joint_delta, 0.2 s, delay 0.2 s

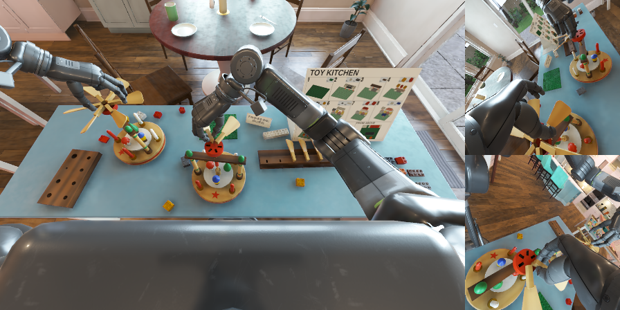R joints 56 12 -54 100 84 -88 -40, 344 70 286, -1 6 -100, -41 91 5, 7, tips 14 36 124, 23 58 125, 7 58 125, -10 43 56, -22 42 51. L joints 60 74 -50 93 111 -77 -51, 432 381 332, 1 0 -100, -43 90 0, 74, tips 15 -2 125, 24 -92 126, 6 -92 126, -10 -40 66, -21 -39 60. Torso joints 372. Base. Head 0 62. Camera 57 3 705, 47 0 -88, 0 -100 0

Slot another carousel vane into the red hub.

R494503498502495505500493t502519493i499491497m498491495r500499500l501499501 L500500500500500500500501t500501500i500500500m500500500r500500500l500500500 B500500500
